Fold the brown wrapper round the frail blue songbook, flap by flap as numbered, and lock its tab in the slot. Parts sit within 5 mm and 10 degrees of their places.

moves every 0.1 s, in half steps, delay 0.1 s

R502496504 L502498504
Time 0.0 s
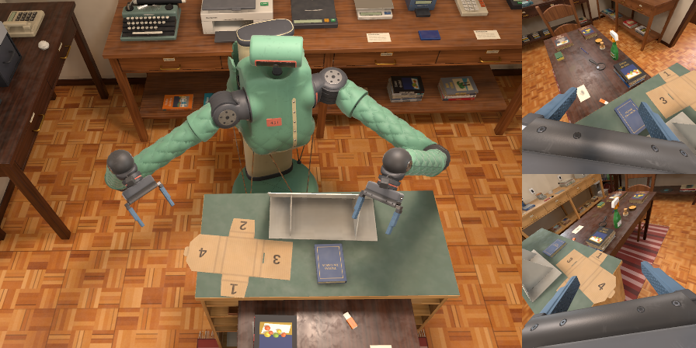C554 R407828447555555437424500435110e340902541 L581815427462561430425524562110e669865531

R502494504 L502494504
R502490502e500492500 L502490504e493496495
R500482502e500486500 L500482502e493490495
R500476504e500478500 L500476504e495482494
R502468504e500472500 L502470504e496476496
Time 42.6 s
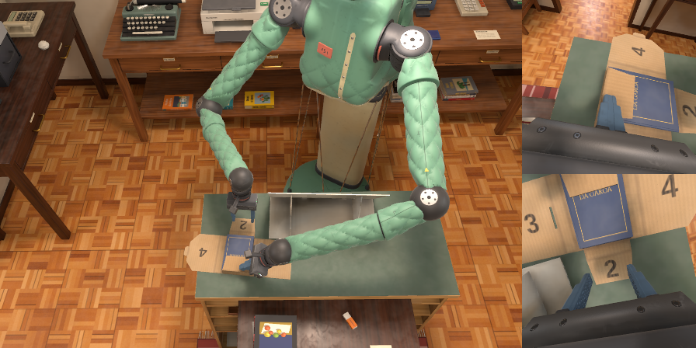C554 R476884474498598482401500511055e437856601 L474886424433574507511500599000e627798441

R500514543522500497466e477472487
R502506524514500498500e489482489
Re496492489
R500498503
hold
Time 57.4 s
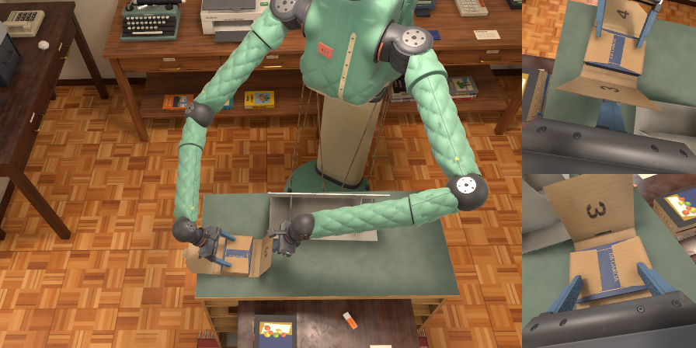C554 R466886439571570492489500401096e433833571 L503873436451587505510500600000e647780438

L486524505e466514499
L495508504
hold
hold
hold
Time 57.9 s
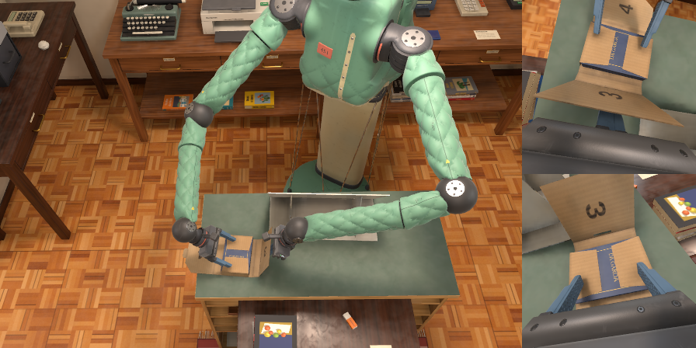C554 R466886439571570492489500401096e433833571 L499881436451587504509500600000e642783438

hold
hold
hold
L493492502
L485488503
L471484505500500503500
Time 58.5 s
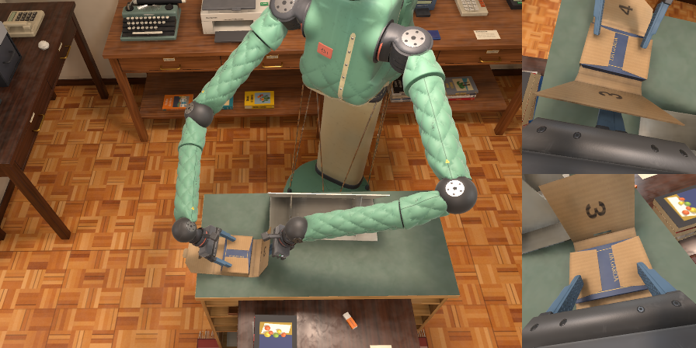C554 R466886439571570492489500401096e433833571 L498880436451587504509500600000e642783438

L460482507501500506500
L451486508501500508500
L446492509500500510500
L448502508500500513500
L451506508500500513500
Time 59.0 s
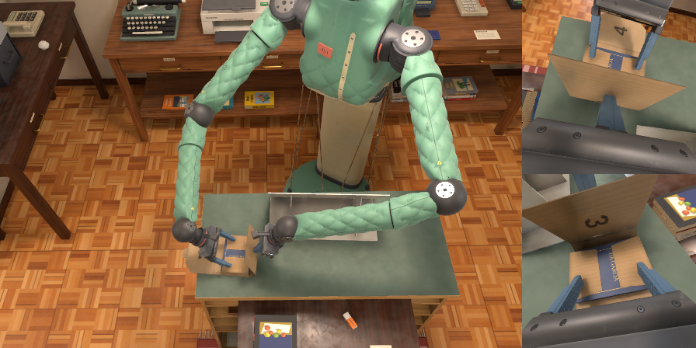C554 R465886439571570492489500401096e433833571 L486878437446584505509500600000e635785438

L453508509500500513500e458530506
L454506508500500513500e458528506
R501504506 L461510508502500514500e467532507
R498498506 L471512505502500514500
R482490507 L488516503500500510500
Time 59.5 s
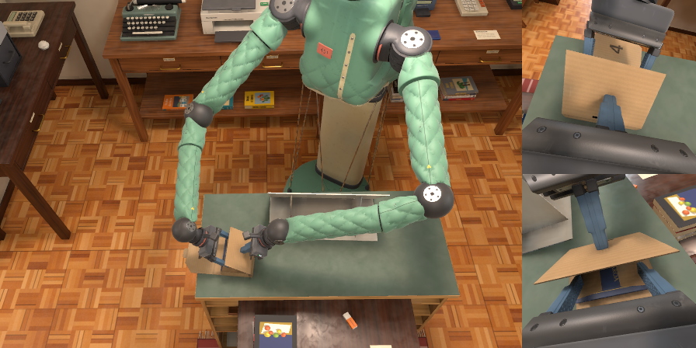C554 R465886440571570492489500401096e433833571 L474881438436577506509499600000e628791439

R462480506 L502520504500500507500
R434478507500500503500 L510520503
R417484507500500507460 L515520504
R418494505502500517460 L510518503
R430504507504498528460 L506514502
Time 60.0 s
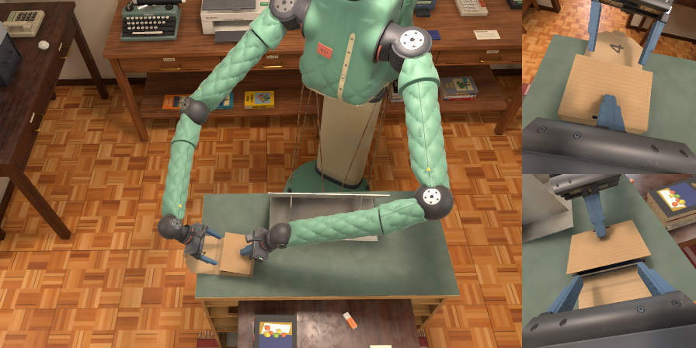C554 R450883441568573492489500401096e429829571 L475885438432573506509500600000e629795440

R440504507503498535460
R446508509504500538479
R450506507504500538500
R451506505504500538500
R448504506504500538500
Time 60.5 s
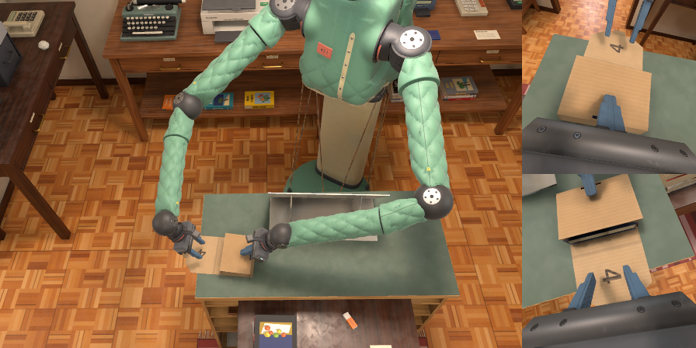C554 R435886442542591495490500401050e423820571 L475885438432573506509500600000e629796440

R450504507504500538500
R450502507504498538500
R452502506505498536500
R456500504504500534500
R465500503502500527500
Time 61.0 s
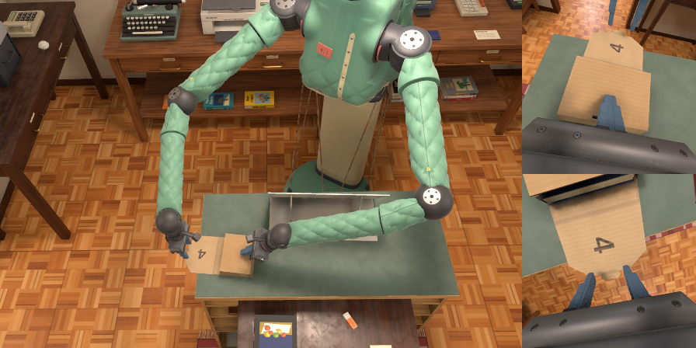C554 R421887443510599499491500400050e420813570 L475885438432573506509500600000e629796440

R482498504501500516500
R495496504
hold
hold
hold
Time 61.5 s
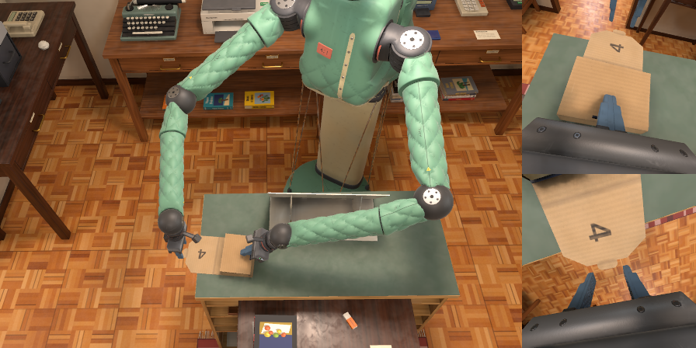C554 R418888444501600500491500400050e419810570 L475885438432573506509500600000e629796440

hold
hold
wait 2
R500506503
R502516504502500501500
R503522502
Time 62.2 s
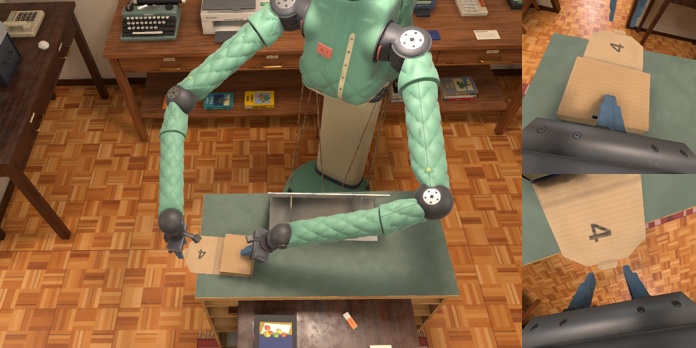C554 R418888444501600500491500400050e419811570 L475886438432573506509500600000e629796440

R504524501
R503518502
R503510502
R507504500
R510500500
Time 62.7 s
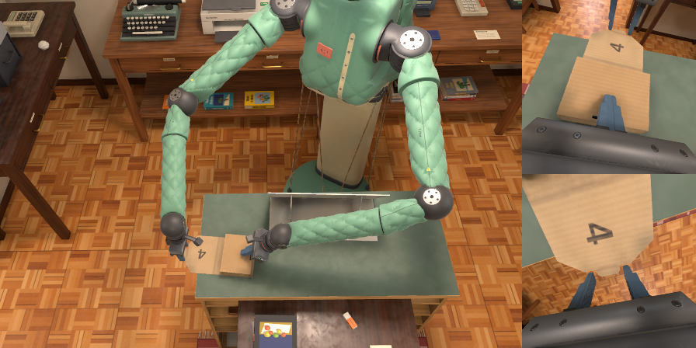C554 R418894444500600500491500400050e421813569 L475886438432573506509500600000e629796440

R510496500
hold
R509494502
R510490500
R510486500
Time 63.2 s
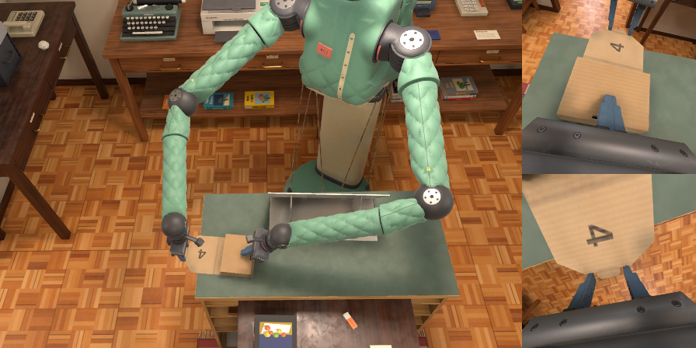C554 R419894444500600501490500400050e421813569 L475886438433574506509500600000e630796440

R510480500
R511474499
R514470498
R517466498
R518460499e509500484
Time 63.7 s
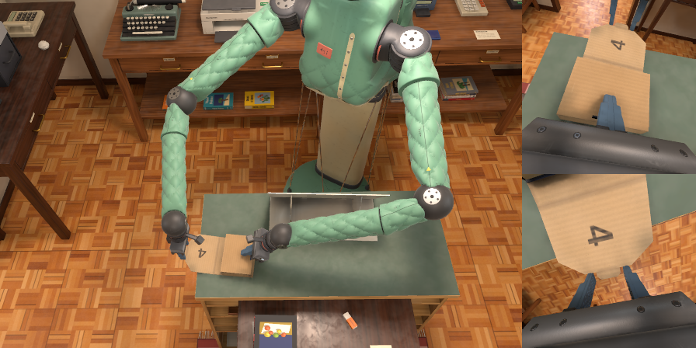C554 R419889444499600501490500400050e419811569 L475886438433574506509500600000e630796440

R521456499
R526454499
R531452499499500494500
R535452497497500490500
R532460497498500483500
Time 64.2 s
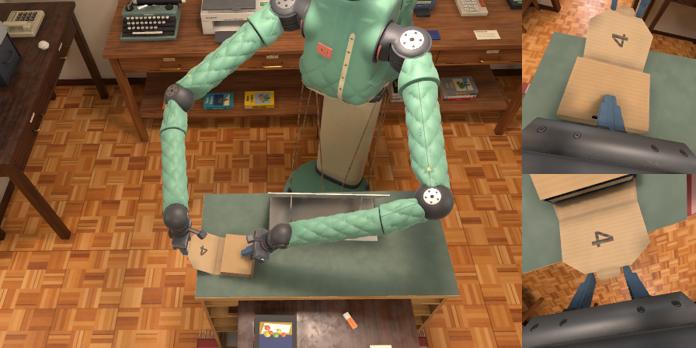C554 R424878443500600500490500400050e418808570 L475886438433574506509500600000e630796440

R530468497497500478500
R526478499497500470500
R523486500497500465500
R520492500497500465500
R520494500497500465500
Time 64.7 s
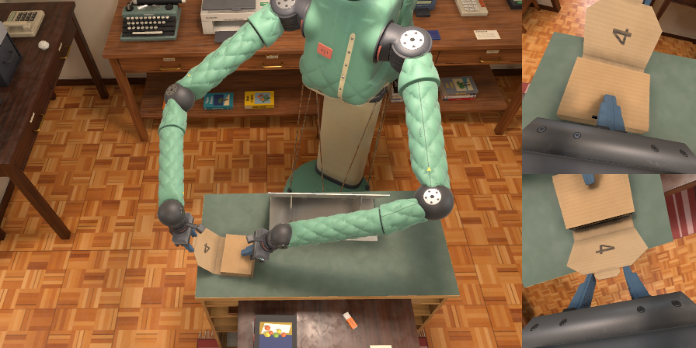C554 R431871442519598498490500400050e418810571 L475886438433574506509500600000e630796440

R520494500495500464500
R520498500497500465500
R528508499497500478500
R537520498499500492500
R538536499
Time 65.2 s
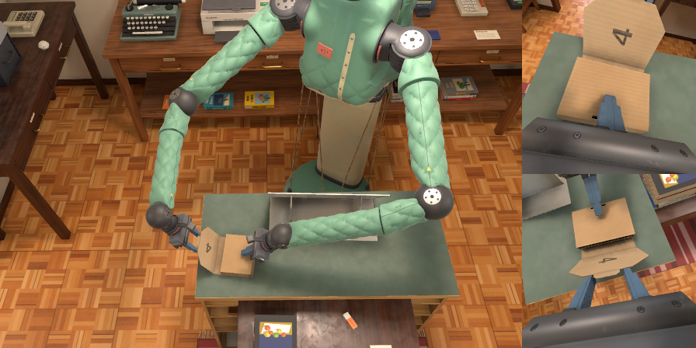C554 R436871442548587496491500400050e421816571 L475886438433574506509500600000e630796440

R531542499
R523536500
R514522501
R506508502
hold
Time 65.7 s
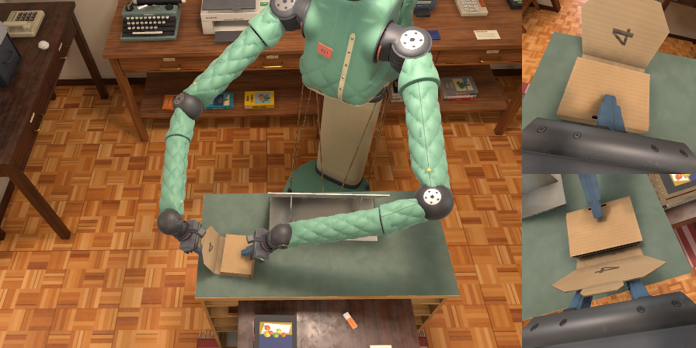C554 R444881441550587496491500400050e424821571 L475886438433574506509500600000e630796440

hold
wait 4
L500502503
L500500503
L503496502
L505496504
